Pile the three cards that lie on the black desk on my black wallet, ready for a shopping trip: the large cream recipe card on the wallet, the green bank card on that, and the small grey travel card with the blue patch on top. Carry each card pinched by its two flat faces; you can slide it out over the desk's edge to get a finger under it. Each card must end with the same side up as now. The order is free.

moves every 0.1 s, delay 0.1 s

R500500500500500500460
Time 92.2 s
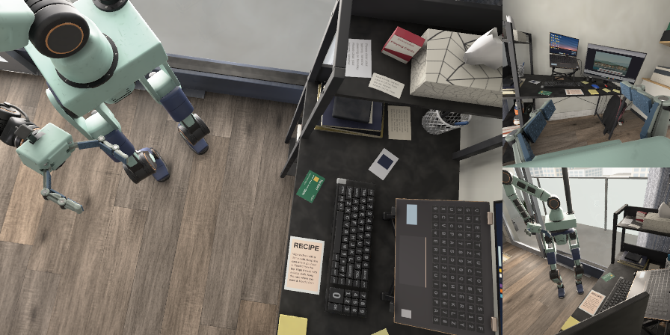C579 R418679278586507449456458421138e347588305

R509503497499498502460
R522508492496496506460
R535513486494495509460
R543516484494493511460
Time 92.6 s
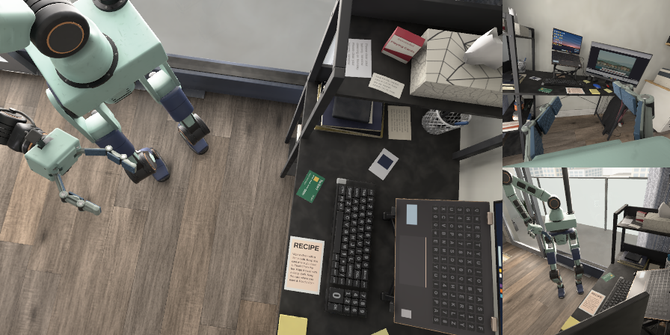C579 R425682275587510452462452421108e349589302

R546517483494492512460
R546517483493493512460
R547518483492493512460
R547518482492493513460
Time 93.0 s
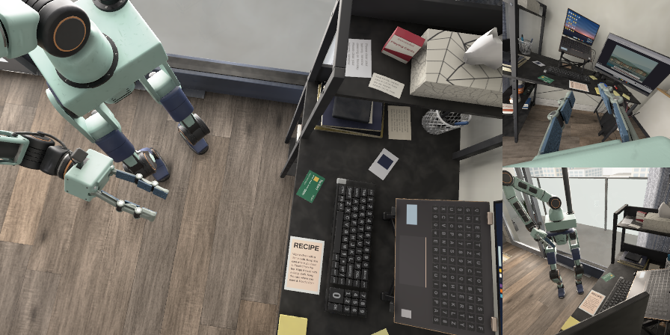C579 R445689267590521461481439423050e361589291

R547517482493493513460
R547517482493492513472
R546518482492492513500e539499487
R545518482492493513500
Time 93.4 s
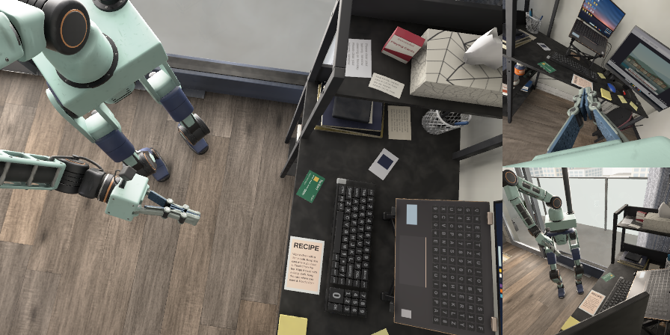C579 R465697258589534469503429430000e378589282

R546517482493493513500
R547517482493493512500
R546517482492493512500
R546518482492493513500e542504497
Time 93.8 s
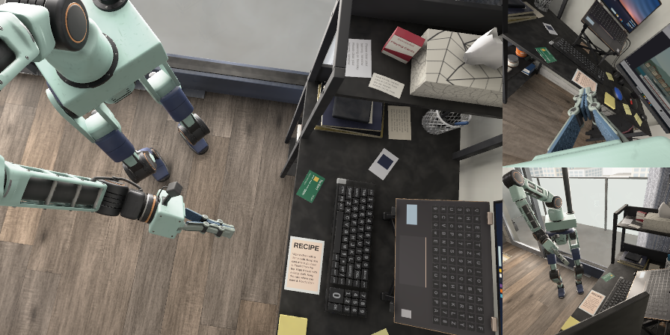C579 R485705250585547475524424439000e396590277

R546518482493493513500
R545517482493493512500
R545517481492493512500
R545517482492492513500
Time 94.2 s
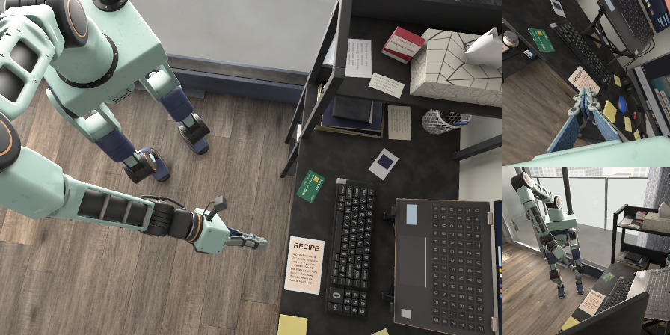C579 R505713241577560479545425452000e414593275

R545517482492492513500e534518499
R545518481492492513500e528525495
R539521482493494511500e522531492
R532526485494496509500e514539488
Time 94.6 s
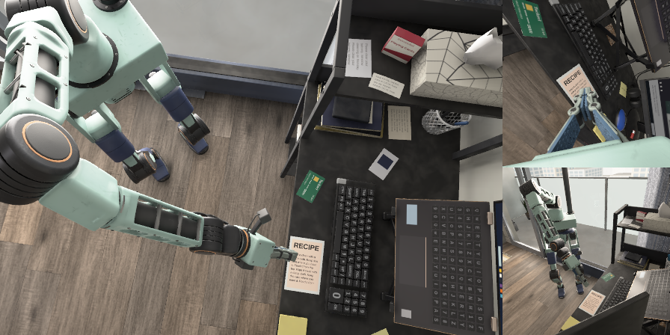C579 R525721233567572481564431467000e428602273

R524528487495497506500e508543487
R518526488497497504500e506540490
R511518491498499503500e506527495
R504508496
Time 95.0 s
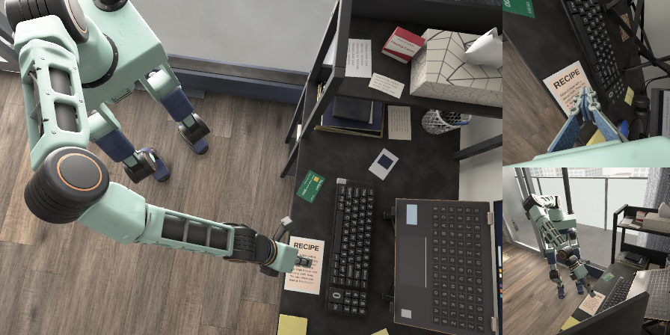C579 R536733228561577480572436474000e431621268

hold
hold
R500502499
R500512495
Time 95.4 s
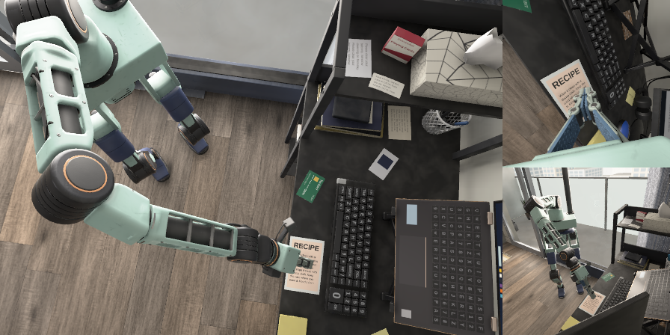C579 R536734228561577479573436475000e432623268

R499520492
R499519494
R499512499
R492506505
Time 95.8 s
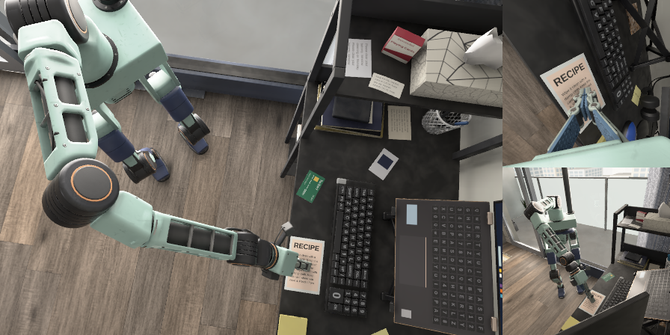C579 R536740226561577479572436475000e431631266

R483506511
R478507513
R478505512
R484500507500500502500
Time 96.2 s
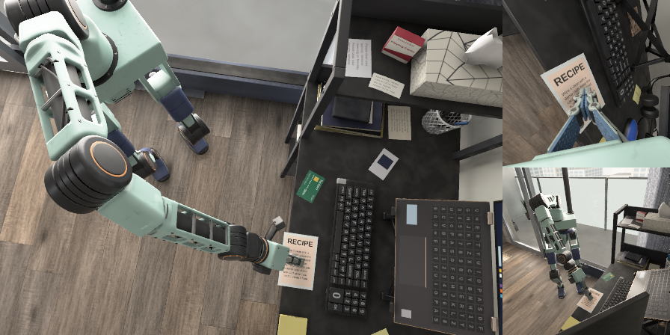C579 R530740229562576479571434475000e440620271

R491494504500500500500
R490492504499498493500e495492500
R482494503497495486500
R476496500495495482500
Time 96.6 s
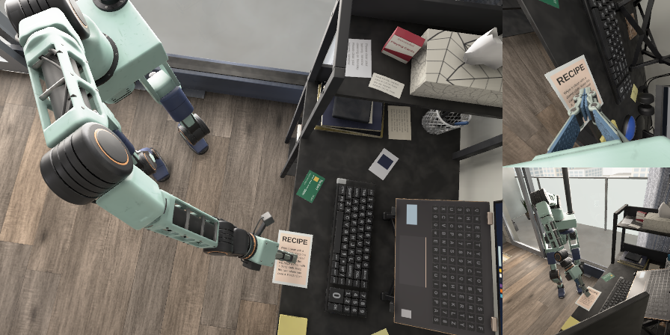C579 R524738232568571479567429478000e442614274

R475496500494495480500
R474497501494494478500
R476500501495494478540
R480506500496494480540
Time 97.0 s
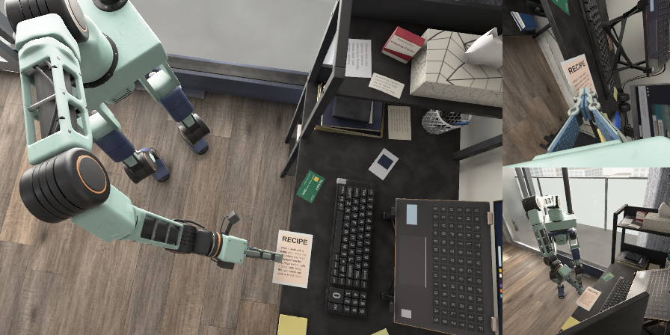C579 R513736233587545481544411490000e431621268

R486509500497495483540
R492507501498497489538
hold
hold
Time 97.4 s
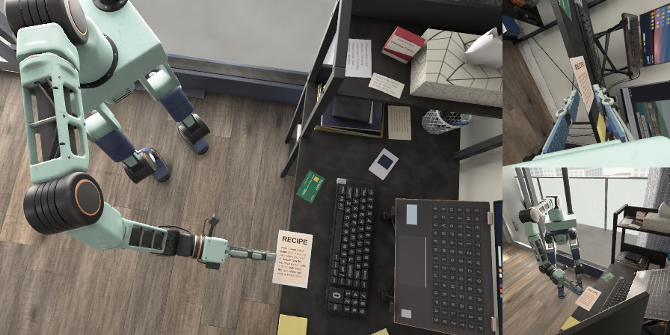C579 R508739233595526485525403496042e421638263

hold
hold
R500500500
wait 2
R508502500
R516504499
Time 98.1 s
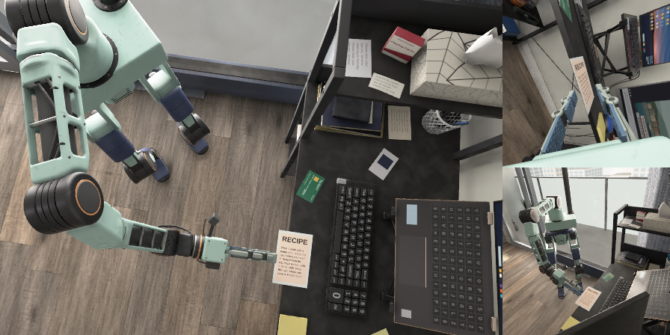C579 R508739233595526485525403496046e421638263

R518505500
R516504500500500500470
R510498500
R503493500
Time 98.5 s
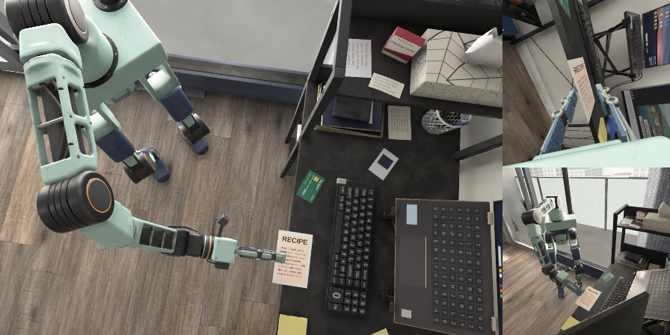C579 R515741233596526485525403496045e425641264

R500494500
R500498500
R500500500
R500500500500500500484
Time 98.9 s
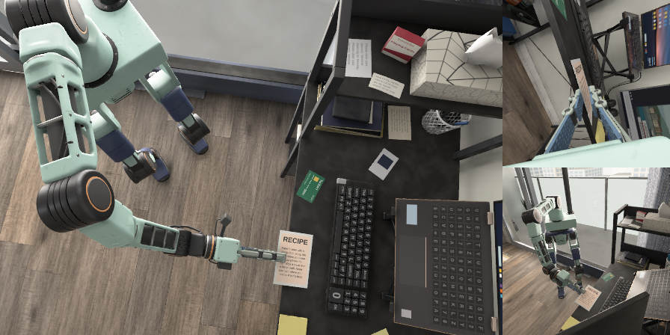C579 R516739233596526485525403496016e426640264

hold
hold
hold
hold
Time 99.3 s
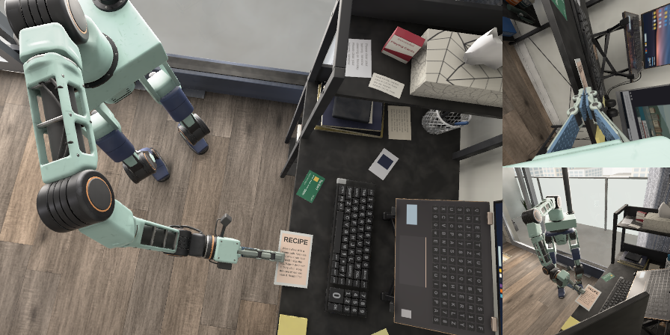C579 R516739233596526485525403496000e426640264

hold
hold
hold
R509488502500499500500
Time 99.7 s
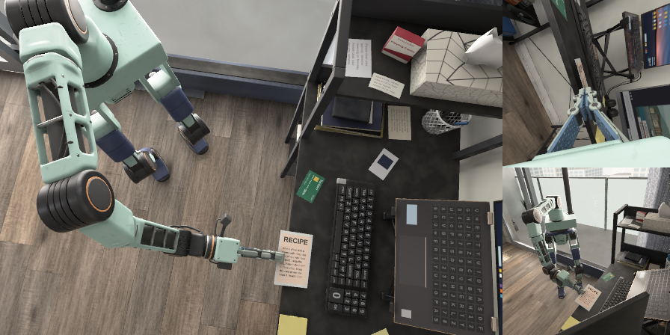C579 R516739233596526485525403496000e426640264

R518476507500496501500
R521478523500487503500
R520486541499479503500
R519491549499475503500
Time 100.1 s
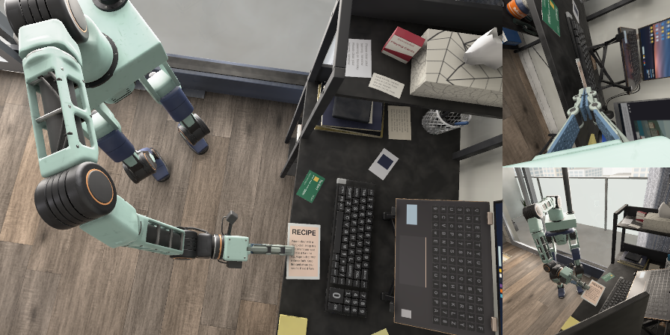C579 R523731240596528498528404500000e429633265

R519491552499474503500
R519492551499475504500
R520491552499475504500
R521490550499474504500e535497519
